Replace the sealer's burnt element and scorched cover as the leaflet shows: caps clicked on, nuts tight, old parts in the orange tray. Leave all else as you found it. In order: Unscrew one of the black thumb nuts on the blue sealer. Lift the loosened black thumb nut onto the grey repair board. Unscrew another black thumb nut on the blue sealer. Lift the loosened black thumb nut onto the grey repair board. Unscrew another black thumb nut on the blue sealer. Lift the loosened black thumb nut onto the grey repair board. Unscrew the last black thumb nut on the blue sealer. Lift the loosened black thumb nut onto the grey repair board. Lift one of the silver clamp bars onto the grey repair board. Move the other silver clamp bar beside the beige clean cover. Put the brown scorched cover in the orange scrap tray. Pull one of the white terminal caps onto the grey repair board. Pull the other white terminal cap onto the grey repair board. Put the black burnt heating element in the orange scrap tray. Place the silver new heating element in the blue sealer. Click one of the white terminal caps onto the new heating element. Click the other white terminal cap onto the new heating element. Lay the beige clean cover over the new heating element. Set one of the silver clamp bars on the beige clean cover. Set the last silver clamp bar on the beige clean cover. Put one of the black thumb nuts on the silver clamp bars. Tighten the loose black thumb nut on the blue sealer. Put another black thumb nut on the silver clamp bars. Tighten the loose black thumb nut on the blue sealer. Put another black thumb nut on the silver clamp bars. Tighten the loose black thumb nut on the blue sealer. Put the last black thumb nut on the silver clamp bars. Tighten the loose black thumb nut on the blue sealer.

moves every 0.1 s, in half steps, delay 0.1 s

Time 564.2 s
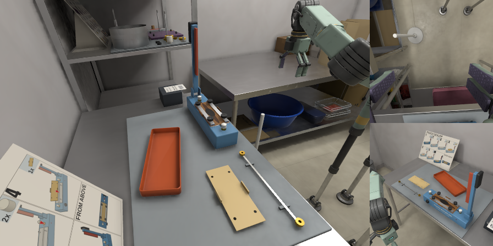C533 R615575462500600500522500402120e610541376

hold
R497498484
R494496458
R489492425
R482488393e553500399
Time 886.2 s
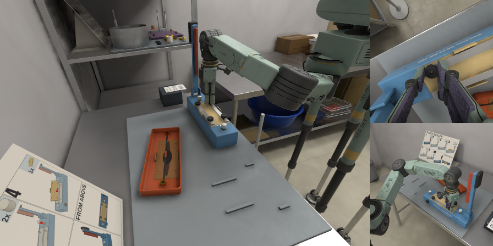C533 R521593441500600500476500403023e563550363

R501498498500598500500e494514502
R501498498500560500500
hold
hold
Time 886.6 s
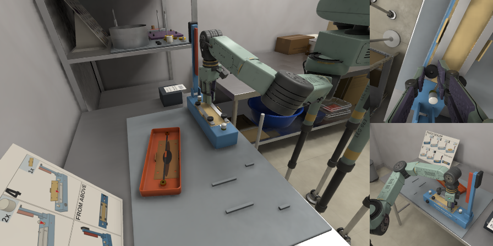C533 R521593441500600500422500437023e561554363

hold
R501498496499458498511
R501498496499414498500
R499498498500396500500
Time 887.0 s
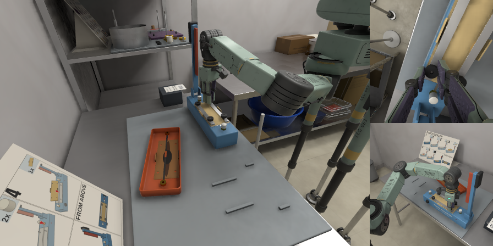C533 R521593441500600500428500430024e561553363

R498500501500398500500e517456501
R500500500500396500500
R500500500500396500500
R500500500500398500500
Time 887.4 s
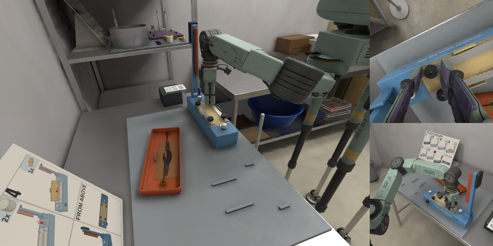C533 R521593440500600500497500400034e565544363

R500500500500398500500e504492501
R500500500500396500500e499504498
R500500500500396500500e497510497
R500500500500396500500e500500500
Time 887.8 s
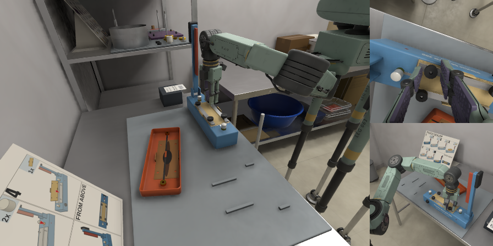C533 R521593440500600500566500425034e566541363

R500500500500398500500e499506498
R500500500500398500500
R500500500500406500466e498506499
R500500500500438500500
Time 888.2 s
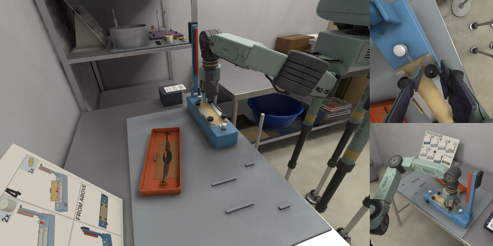C533 R521593440500600500600500492034e567541363

R500502500500482500500e495514497
R500500500500536500500
R502500499500580500500
R502500499500602500500
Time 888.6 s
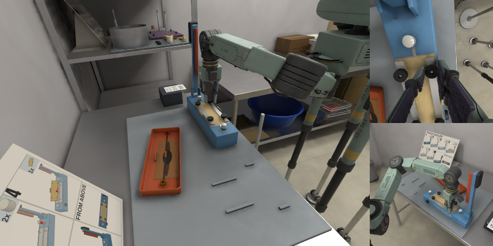C533 R521593440500600500600500508023e565544363

R502500499500606500500
R502500499500606500500e498508499
R502500499500604500500
R502500499500606500500e502496499
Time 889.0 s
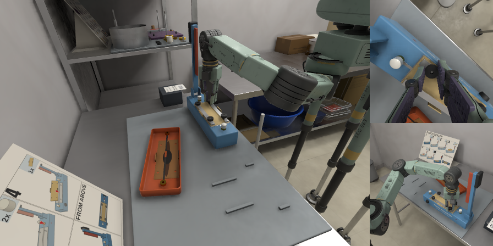C533 R521593441500600500579500439023e563550363

R502500499500604500500e504494499
R501500498500606500500
R501500498500606500500e501500498
R501500498500604500500e502496499
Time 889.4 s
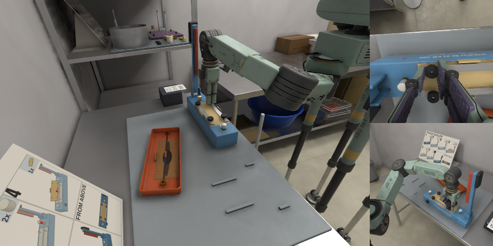C533 R521593441500600500514500401022e562551363

R501500498500606500500
R499500498498608501500
R499502498498600501500
R500502500500564500500
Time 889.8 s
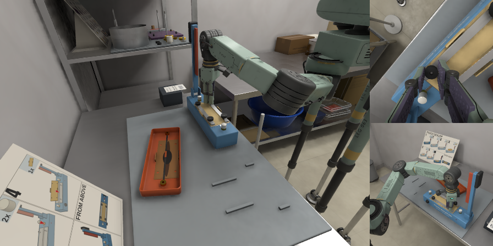C533 R521593441500600500442500419023e561554363

R498502501500526500500
hold
hold
R498500501500504500514e504490499
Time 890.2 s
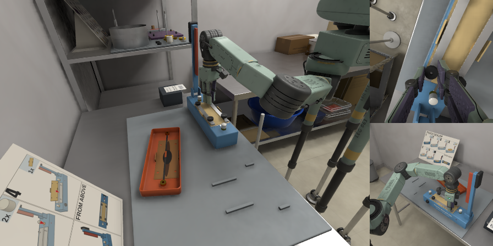C533 R521593440500600500423500436023e560556363

Re506484498
hold
hold
hold
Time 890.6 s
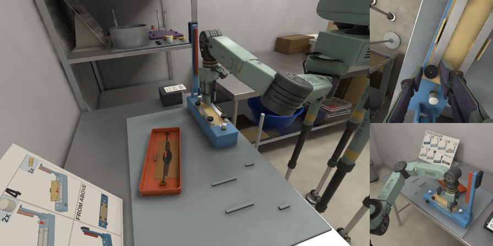C533 R521593441500600500422500438037e561554363

hold
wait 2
R502478499
R505456496500500500540
R520436490500498500540
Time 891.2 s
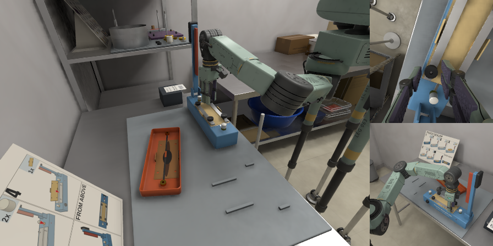C533 R521591440500600500422500438037e561553363

R539428478500494500540e533458484
R565430466500490500536
R583440457500486500500
R589450453500484500500
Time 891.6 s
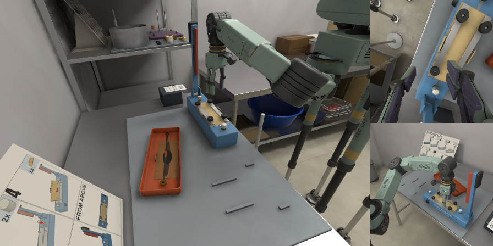C533 R529577436500600500424500435062e568546360

R588456452499486498500
R581460456499488498500
R567468464499488498500e557486473
R549476475499490496500e544486481
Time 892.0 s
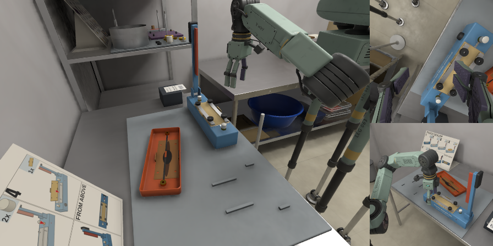C533 R547567426499600500431499427081e581543351

R533484484
R518492491499498498500
hold
hold
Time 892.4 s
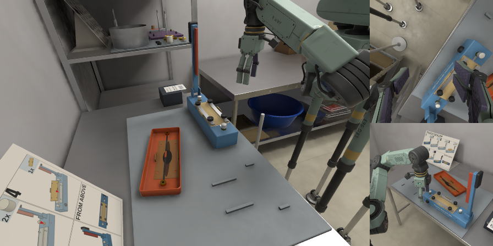C533 R555563422499600500435500424081e588541348

hold
hold
hold
hold
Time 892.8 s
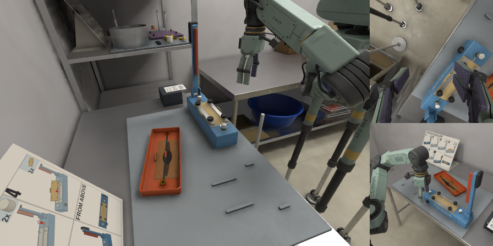C533 R555563422500600500435500424081e588541348

hold
hold
hold
hold
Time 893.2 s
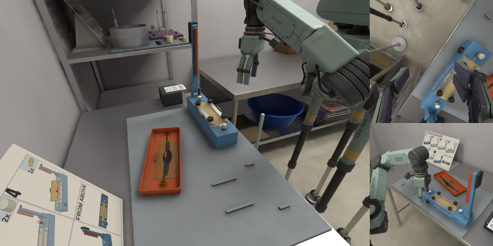C533 R555563422500600500435500424081e588541348

hold
hold
hold
hold
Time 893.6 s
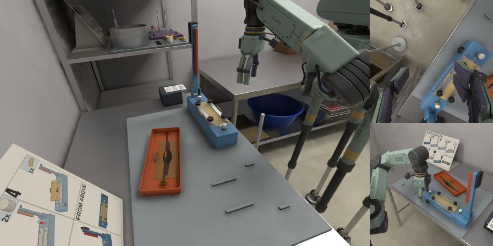C533 R555563422500600500435500424081e588541348

done
